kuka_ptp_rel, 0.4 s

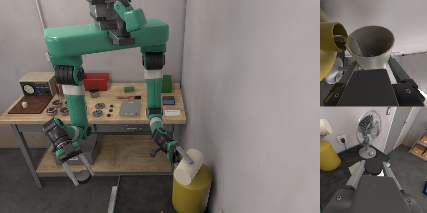R joints 34 -3 143 -136 90 149, 364 -243 326, 84 27 -47, 31 -95 0, 51. L joints -18 -2 107 118 25 -27, 486 134 318, 100 6 4, -4 6 100, 74. Torso joints 552. Base. Camera 986 -229 1002, -76 36 -54, 42 91 1

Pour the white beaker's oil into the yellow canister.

R: GRIP(41.3)
L: PTP_REL {A1 0.31, A2 -0.63, A3 -0.53, A4 -8.60, A5 -1.66, A6 12.68}
L: GRIP(68.9)
